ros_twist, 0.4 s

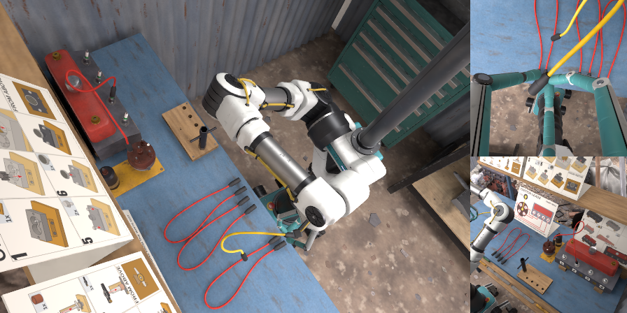R 343 119 288, 20 3 -98, -24 -97 -8, 8, tips 0 -19 199, 3 4 196, -6 5 198. Camera 664 140 1218, -29 -28 -91, -87 47 13

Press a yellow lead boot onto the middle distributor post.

twist: {linear: {x: 0.107, y: -0.194, z: 0.036}, angular: {x: -0.15, y: -0.46, z: -0.04}}
gripper: {position: 0.015}
thumb: {thumb_x: 0.000, thumb_y: 0.000, thumb_z: 0.000}
index: {index_x: 0.000, index_y: 0.000, index_z: 0.000}
middle: {middle_x: -0.003, middle_y: 0.000, middle_z: 0.000}
